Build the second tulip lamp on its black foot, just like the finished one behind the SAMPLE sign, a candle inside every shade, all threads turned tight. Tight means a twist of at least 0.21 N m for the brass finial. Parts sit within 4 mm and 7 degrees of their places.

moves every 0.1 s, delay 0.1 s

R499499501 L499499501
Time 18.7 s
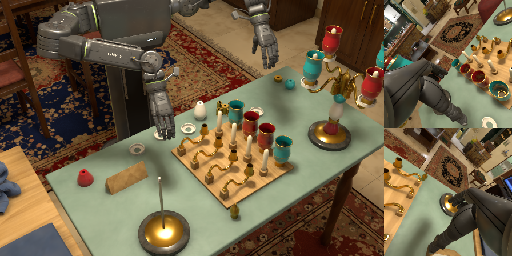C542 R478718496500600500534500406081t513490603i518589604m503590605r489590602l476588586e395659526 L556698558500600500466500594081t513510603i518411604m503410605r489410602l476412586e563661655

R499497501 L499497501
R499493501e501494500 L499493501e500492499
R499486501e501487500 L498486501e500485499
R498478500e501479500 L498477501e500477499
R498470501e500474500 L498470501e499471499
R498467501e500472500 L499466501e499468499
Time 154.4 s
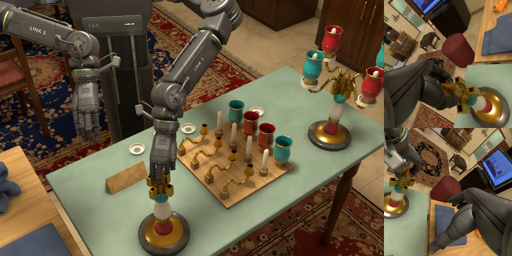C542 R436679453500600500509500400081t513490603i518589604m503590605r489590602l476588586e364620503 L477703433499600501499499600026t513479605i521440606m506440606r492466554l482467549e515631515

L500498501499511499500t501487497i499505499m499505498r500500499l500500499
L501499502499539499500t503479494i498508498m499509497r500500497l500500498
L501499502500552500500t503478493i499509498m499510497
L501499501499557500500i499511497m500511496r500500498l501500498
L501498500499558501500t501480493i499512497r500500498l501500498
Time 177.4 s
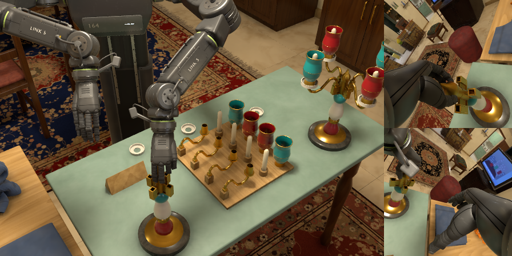C542 R436679453500600500509500400081t513490603i518589604m503590605r489590602l476588586e364620503 L477703433499600501485499599022t511477605i520442605m505443605r492466551l482467547e514633514

L500498500t507464482r500500498l501499498
Lr500500498
hold
Lt507464482r500499498l500499499
hold
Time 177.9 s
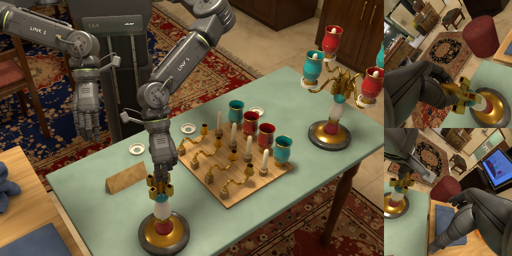C542 R436679453500600500509500400081t513490603i518589604m503590605r489590602l476588586e364620503 L477703433500600500474500597021t512477605i520442605m505444605r492465549l482466544e513632513

L500498499500502500500
L500498499500511500500
L500498500500521500500
L500498500499530500500
L500498500499534500500
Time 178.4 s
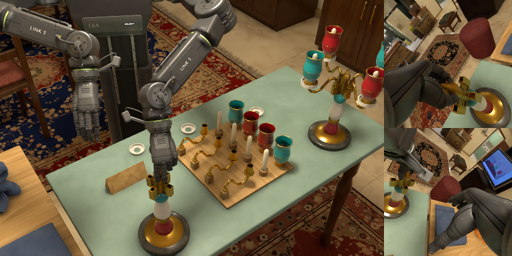C542 R436679453500600500509500400081t513490603i518589604m503590605r489590602l476588586e364620503 L477703433500600501487499599021t514477605i520442605m505444605r492465547l482465543e516633515

L499498500499536500500
L499498500499536500500
L499498500499537500500
L499498500499537500500
L498498500499537501500
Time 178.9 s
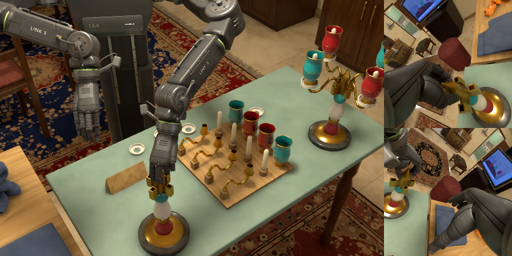C542 R436679453500600500509500400081t513490603i518589604m503590605r489590602l476588586e363620503 L477703433500600501535499594021t516477605i520441605m505444605r492465547l482465543e522639517

L498498501499537501500
L498498501500536501500
L498498501500535501500
L498498502499526501500
L498498502499515501500
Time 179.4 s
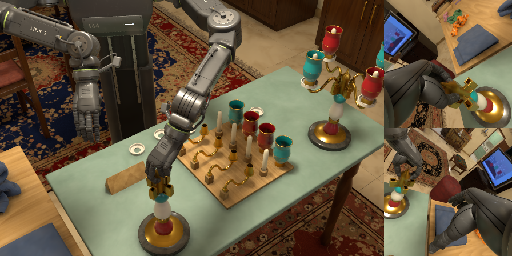C542 R436679453500600500509500400081t513490603i518589604m503590605r489590602l476588586e363620503 L477703432501600501574499567021t517476605i520441605m505445605r492465547l482465543e519648516

Lt501465482m500515493r500499499l500500499
hold
hold
hold
L498498502500480499500t500481494i499510498m500508497e508486504
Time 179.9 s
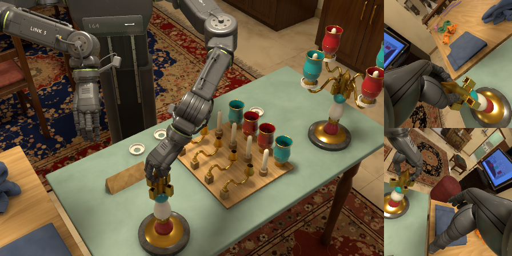C542 R436679453500600500509500400081t513490603i518589604m503590605r489590602l476588586e363620503 L477703432500600500580500560021t517476605i520441605m505444605r492464547l482465542e518649515

L498498502500460500500t501500500i500500501m500501500
L498498503500444500500t500501500i500499500m500499500
L498499503499439501500i500498500m500498500
L498499503499437501500t498483496i499508498m501506498r500502508l501502507e487469495
L498499502499433501500t500470489i498516496m500513495r500502506l501502505
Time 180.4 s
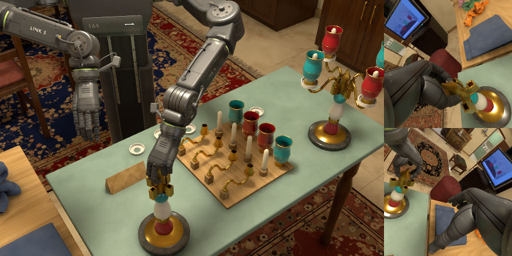C542 R436679453500600500509500400081t513490603i518589604m503590605r489590602l476588586e363620503 L477703433501600501534499594026t516479605i520439606m505442605r492464547l482465543e520636516

L499498500498442501500t503462483i498520494m500519492r500501502l500500502
L499497500498460500500m499520492l500500498
Lt506463482
L500498500499492499500t507463482m499518492r500500498l500500498
Lt508463482i497516495r500500498
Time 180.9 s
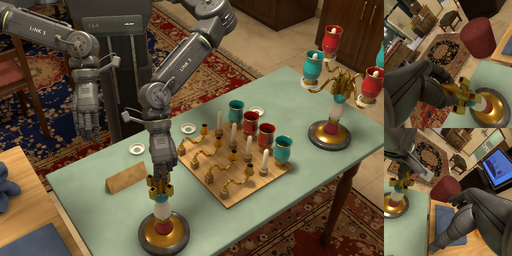C542 R436679453500600500509500400081t513490603i518589604m503590605r489590602l476588586e364620503 L476703433499600500476500597021t512477605i521443605m504444605r492466550l482467545e514634514

hold
Lt507464484i497515495m499516493r499499498l500499499
Lt507466485
L499498500500502500500t506468486i497514495m499514493l500499499
L500498500500511500500t506469487i497513496m499514494r500499499
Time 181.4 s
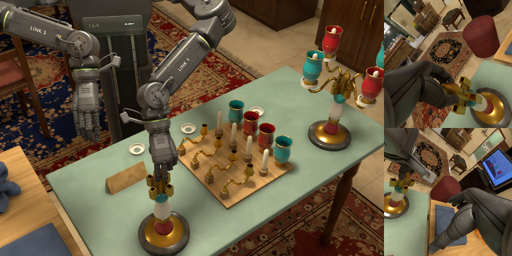C542 R436679453500600500509500400081t513490603i518589604m503590605r489590602l476588586e364620503 L477703433500600500475500597022t514478605i521443605m506444605r491465548l482466543e514634514

L499498500500521500500m499513494
L500498500500530500500
L499498500499534500500e514506506
L499498500499536500500t503467485i498515495m500513494
L499498501499536500500t502465484i498517495m500514494
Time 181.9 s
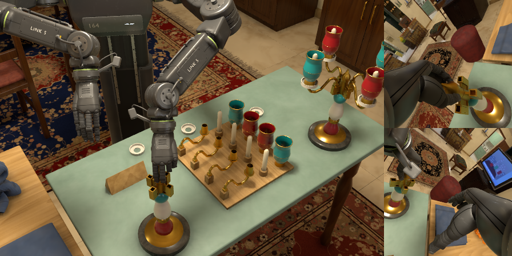C542 R437679453500600500509500400081t513490603i518589604m503590605r489590602l476588586e364620503 L477703433500600500506500600022t518478605i520442606m504445605r491464547l482465543e519635516

L498498501499537500500i498518494
L498498501499536501500t501464483m500515493
L498498501499536501500
L498498501500536501500
L498498501500536500500
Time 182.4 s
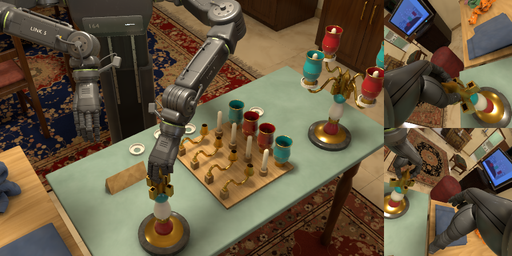C542 R437679453500600500509500400081t513490603i518589604m503590605r489590602l476588586e363620503 L477703432500600500552500585021t519477605i519441606m504445605r491464547l482465543e522643517

L498498502500535500500t500465484
L498498502499526501500
hold
Lt499466484i498518494m500514493
Lt499467485m500514494
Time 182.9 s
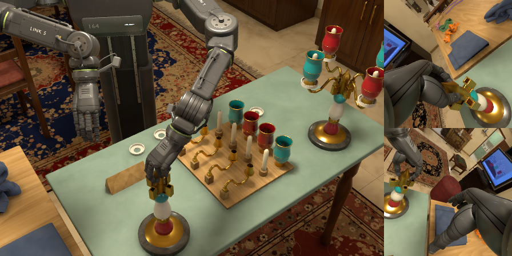C542 R436679453500600500509500400081t513490603i518589604m503590605r489590602l476588586e363620503 L477703432500600500579500561021t519477605i519441606m504445605r491464547l482465543e518649515

hold
hold
L499498502500480499500t499482495i500509498m501507497e507485502
L499498502500460499500t501500500i501500500m500501500
L498498503500444500500t500501500i500499500m500499500
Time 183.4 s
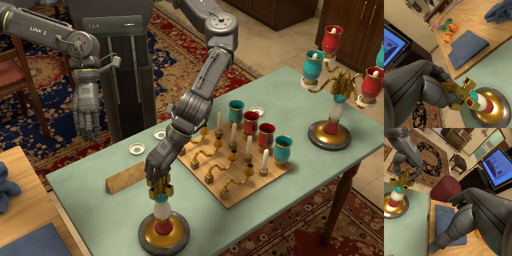C542 R436679453500600500509500400081t513490603i518589604m503590605r489590602l476588586e363620503 L477703432501600501569499572023t518478605i520441606m504445605r491464547l482465543e520645516

L499499503499439501500t501501500i499498500m499498500e500463501
L498499503499437501500t496483496i499508498m501506498r500502508l501502506
L498499502499433501500t498470489i499515496m501513495r500502506l501502505
L499498500498442500500t501462482i498520494m501519492r500500502l500500502
L500498500498460500500t504463482i498519494m500519491r500500498l500500498
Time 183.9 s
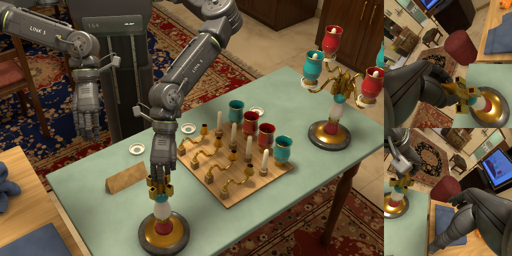C542 R436679453500600500509500400081t513490603i518589604m503590605r489590602l476588586e364620503 L477703433499600502492498600022t514477605i520442605m504443605r492466552l482467547e516634515

L500498500498480499500r500500498
Lt505462481m500518492r500500498l501499498
Lt506462481m501517492r500500498l501499498
Lt505464482i497517494
Lt505465483i497516495m500516493r500499498l500499499
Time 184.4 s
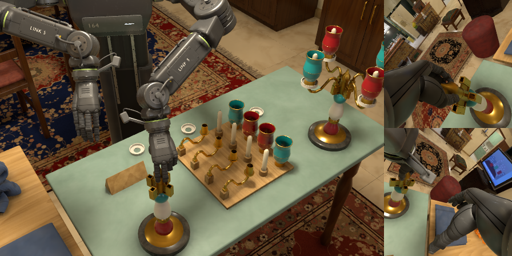C542 R436679453500600500509500400081t513490603i518589604m503590605r489590602l476588586e364620503 L477703433500600500475500597021t516477605i520442605m505444605r492466549l482466544e514633514

Lt504466484
L500498500500501500500t504466485i498515495m500515493l500499499
L500498500500510500500m501514494r500499499l500500499
L500498500500521500500t503467485
L499498500500530500500
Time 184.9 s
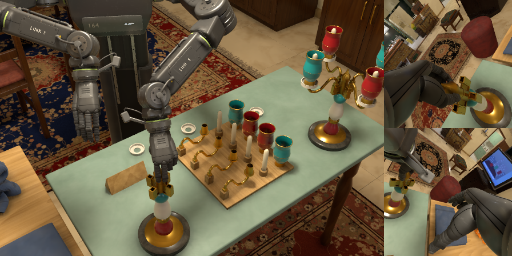C542 R436679453500600500509500400081t513490603i518589604m503590605r489590602l476588586e364620503 L477703433500600500483500598021t518477605i520442605m505445605r492464547l482465543e515634514

L499498500499535500500
L499498500499536500500
L499498500499536500500
L498498500499536500500t501466485i498517495
L498498501499536501500
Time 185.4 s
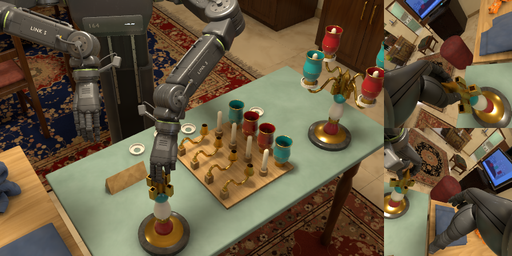C542 R437679453500600500509500400081t513490603i518589604m503590605r489590602l476588586e363620503 L477703433501600500530499595021t519477605i520441605m505445605r492464547l482465542e521638517

L498498501499537501500
L498498501500537501500
L498498501500536500500
L498498502500534500500
L498498502499525501500t498468486
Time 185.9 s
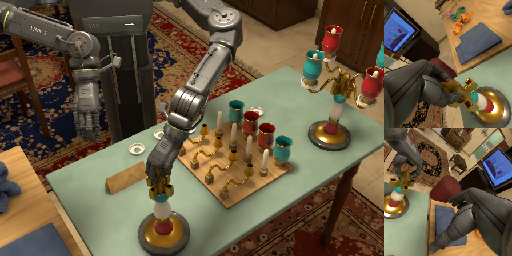C542 R436679453500600500509500400081t513490603i518589604m503590605r489590602l476588586e363620503 L477703432501600500571499570021t521476605i519441606m505445605r492464547l482465542e520647516

L498498503499515501500
hold
hold
hold
hold
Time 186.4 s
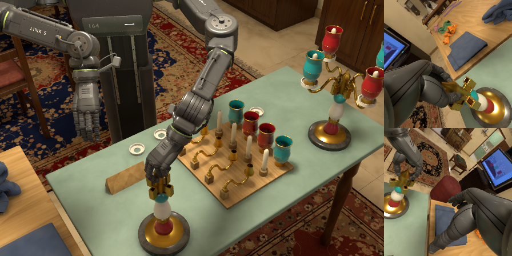C542 R436679453500600500509500400081t513490603i518589604m503590605r489590602l476588586e363620503 L477703432500600499580501560021t520476605i519441606m505445605r492464547l482465542e518649516

L498498502501480499500t498483495i499509498m500507497e506488503
L498498503501460499500t501500500i500501500m500501500
L498498503500444500500t500501500i500499500m500499500
L498499503499439501500t501501500i500498500m500498500
L498499503499436501500t495483495i499507498m500507497r500502508l501502507
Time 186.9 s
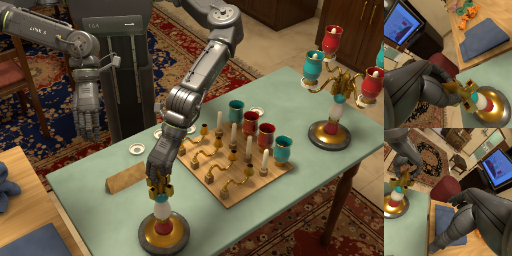C542 R436679453500600500509500400081t513490603i518589604m503590605r489590602l476588586e363620503 L477703433501600501542499591026t519479605i520439606m505442606r492464547l482465542e521640517

L499499502499433501500t496471489i499514496m500514494r500502506l501502505
L499498500498441500500t500462482i498520494m500520491r500501502l500500502
L500498500497460500500m500521491l500500498
Lt503463482i498517495
Lt504462481r500500498l500499498
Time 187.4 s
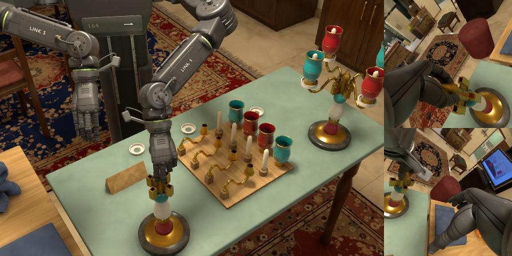C542 R436679453500600500509500400081t513490603i518589604m503590605r489590602l476588586e364620503 L477703433499600500476500597022t515478605i520443605m508443606r492466551l482467546e515634514

Lm496520491r500500498l500499498
L500498500t505463482i497515495
Lt505464483m497519491r500499498l500499499
L501498500500500499500t504465484m500517492l500499499
Lt501466484m501515493
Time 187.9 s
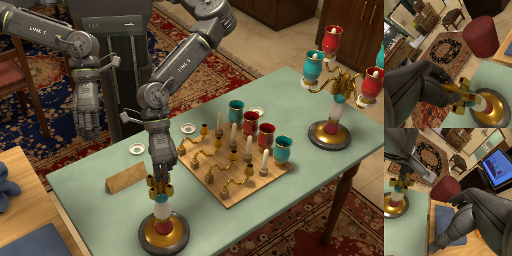C542 R436679453500600500509500400081t513490603i518589604m503590605r489590602l476588586e364620503 L477703433499600500474500597021t520477605i520442605m503445605r492465548l482465543e514634514

Lr499499499
L500498500500501499500t499466485
L500498500500511500500
L500498500500521500500
L500498500499530500500
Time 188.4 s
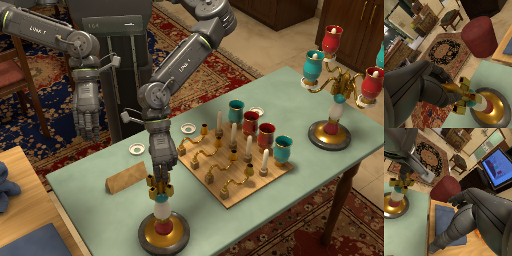C542 R436679453500600500509500400081t513490603i518589604m503590605r489590602l476588586e364620503 L477703433500600501483499599021t520477605i519442605m504445605r491464547l482465543e516635514

L500498500499534500500
L500498501499536500500
L500498501499536500500t498467486i499515496
L500498501499537500500
L500498501499536500500
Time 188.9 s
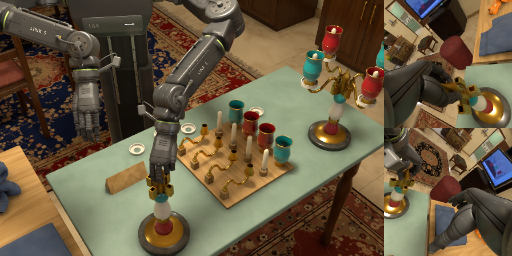C542 R436679453500600500509500400081t513490603i518589604m503590605r489590602l476588586e363620503 L477703433500600501530499595020t521476605i520442606m504445605r491464547l482465543e522639517

L499498501499536500500t496469486i498515495
L499498501499536500500t496470487m501514494
L499498501499536500500t496471488m501513494
L500498501499535500500i498514496
L499498502499526501500
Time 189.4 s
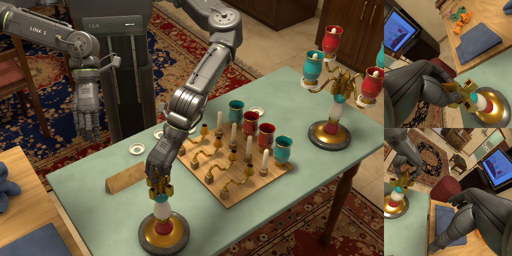C542 R436679453500600500509500400081t513490603i518589604m503590605r489590602l476588586e363620503 L477703432500600500571500570021t521476605i520441605m504445605r491464547l482465543e520648516

L499498502
hold
Lt495470487i499515495m500515493
hold
hold
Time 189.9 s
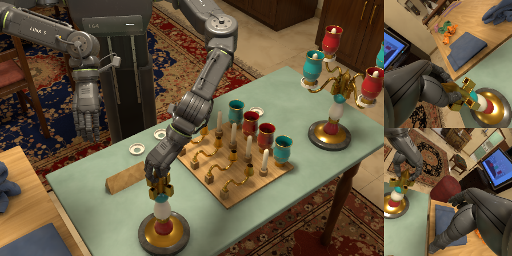C542 R436679453500600500509500400081t513490603i518589604m503590605r489590602l476588586e363620503 L477703432499600500580501560020t521476605i520441605m504444605r491464547l482465543e518650516

L500498501500480499500t497484495i499508498m501508497e506486501
L499498501500460499500t501500500i499500500m501500500
L499498502500445500500t501501500i499499500m500499500
L499499503499439501500t500501500i500498500m500498500
L498499503499437502500t493483495i500507498m501507497r501502507l501502506e490476495
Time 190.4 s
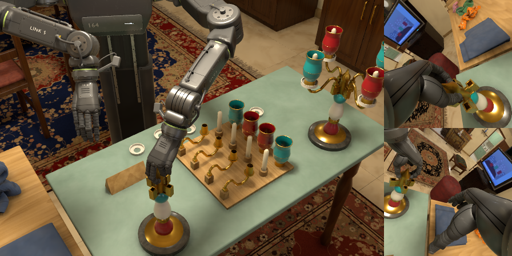C542 R436679453500600500509500400081t513490603i518589604m503590605r489590602l476588586e363620503 L477703433501600501535499594026t521479605i520439605m504442606r491464547l482465543e521640517

L498499502499433501500t495470489i499514497m501514495r500502505l501502505
L499498501498441500500t499462481i498519494m500519491r500500502l500501502
L500497500498460500500t503463482m499520491r500500498l500500498
Li498517495
Lt504463482r500500498l501499498
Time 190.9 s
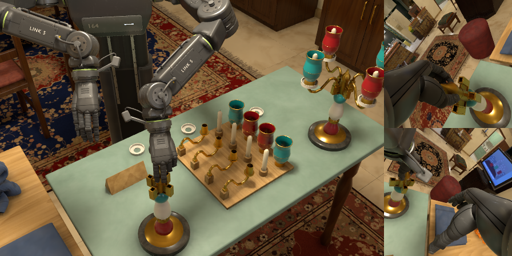C542 R436679453500600500509500400081t513490603i518589604m503590605r489590602l476588586e364620503 L476703433500600500477500597021t517477605i520442605m504444605r492466550l482467545e515636514

Lm500518492r500499498
hold
Lt502464483i497515495m501515493r500499498l500500499
hold
L500498500500501499500t501466485i498514495m502513494l500499499
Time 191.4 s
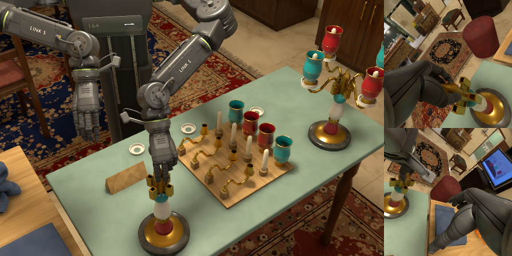C542 R436679453500600500509500400081t513490603i518589604m503590605r489590602l476588586e364620503 L477703433500600500475500597021t520477605i520442605m503445605r492465548l482466544e515636514

L500498500500510500500t501467485r500499499l500499499
L499498500500521500500t500467485
L499498501500530500500i498514496e513502506
L499498501500535500500
L499498501500536500500
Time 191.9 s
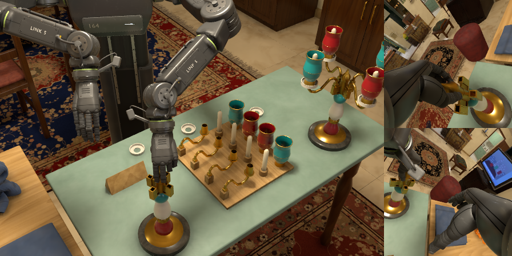C542 R437679453500600500509500400081t513490603i518589604m503590605r489590602l476588586e364620503 L477703433500600500501500600020t522477605i520442605m505445605r492464547l482465543e519636516

L499498501499536500500t498466485i498516495
L498498501499536501500
L499498501499536501500
L498498501500536501500
L499498501500536500500
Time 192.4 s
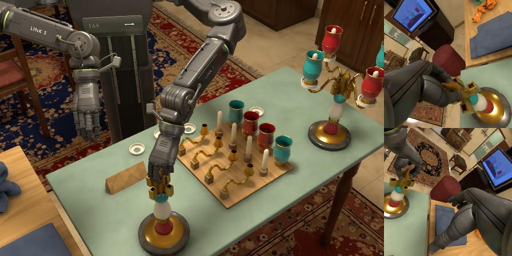C542 R437679453500600500509500400081t513490603i518589604m503590605r489590602l476588586e363620503 L477703432500600500548500588020t522476605i520441605m504445605r492464547l482465543e522642517

L499498501499536500500t497468486i498516495
L499498502499535500500
L498498502499526500500
hold
hold
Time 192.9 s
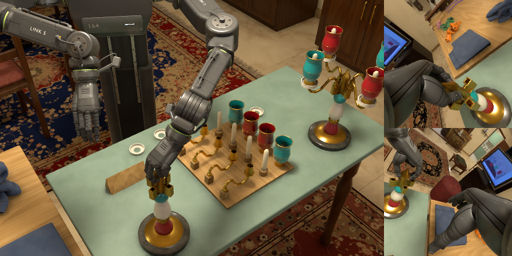C542 R436679453500600500509500400081t513490603i518589604m503590605r489590602l476588586e363620503 L477703432500600500579500562020t523476605i520441605m504445605r492464547l482465543e518649516

L499498503
hold
hold
L499498503500480499500t497483495i499508498m500507497e509487504
L499498503500460499500t501500500i500501500m500501500
L499498503500444500500t500501500i500499500m500499500
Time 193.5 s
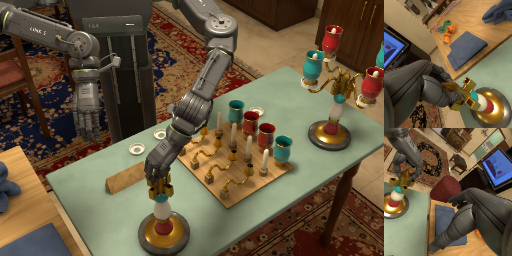C542 R436679453500600500509500400081t513490603i518589604m503590605r489590602l476588586e363620503 L477703432501600500574499567021t522477605i520441605m504445605r492464547l482465543e520647516

L499498503499439501500t501501500i500498500m500499500
L498499503499437501500t492483496i499507499m501507498r500502508l500502507
L498499502499433501500t494471489i499514496m500514494r500502506l500502505e474474489
L499498501498442500500t498462482i498519494m500520491r500501502l500501502
L500498500497460499500
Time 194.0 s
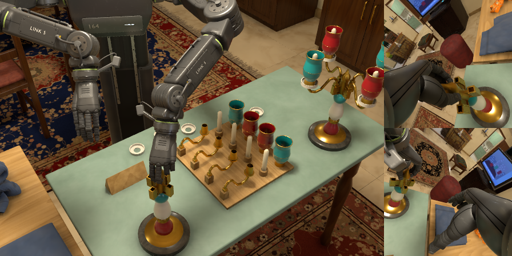C542 R436679453500600500509500400081t513490603i518589604m503590605r489590602l476588586e364620503 L476703433499600502500498600022t517476605i520441605m505442606r492466553l482467548e517634515

L501498500t502463482l501499498
Lt503463481i498516495r500500498l501499498
Lr500500498
hold
Lt501464483m499518492r500499498l500500498
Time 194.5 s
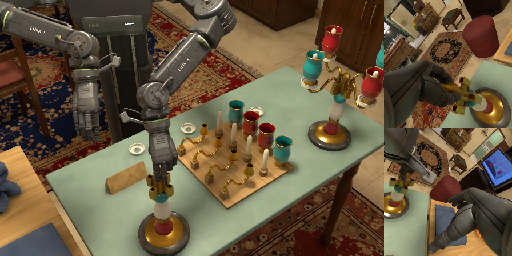C542 R436679453500600500509500400081t513490603i518589604m503590605r489590602l476588586e364620503 L477703433500600500474500597021t520476605i520442605m506443606r492466549l482466545e514633514

hold
L500498500500502500500t500467484i498514495m499517492
L500498500500511500500t500468485i498514496m498516493r499499499l500499499
L500499500500522500500t500468486i498513496
L500498500499530500500t500469486m499515493
